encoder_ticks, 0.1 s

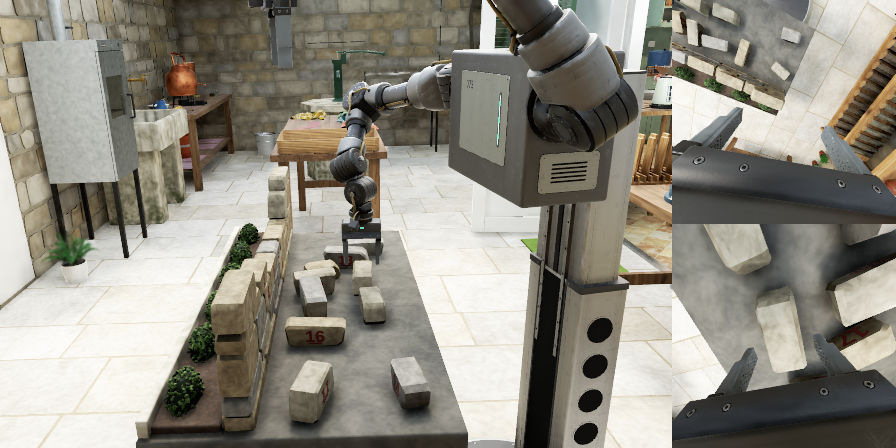R joints 72 66 -123 121 -49 -30 -120, 293 -407 83, 0 0 -100, 97 -24 0, 79. L joints 146 -5 -143 61 -84 74 130, 544 141 671, 0 0 -100, 0 100 0, 110. Torso joints 814. Base. Camera 629 1060 702, -17 -93 -32, -98 19 -3
2869,2795,654,3427,1495,1711,686,79,3712,1990,418,2742,1087,2891,3524,110,814,0,0,2048

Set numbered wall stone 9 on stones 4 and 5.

2829,2778,654,3388,1539,1706,655,79,3712,1989,417,2742,1088,2892,3524,110,814,0,0,2048
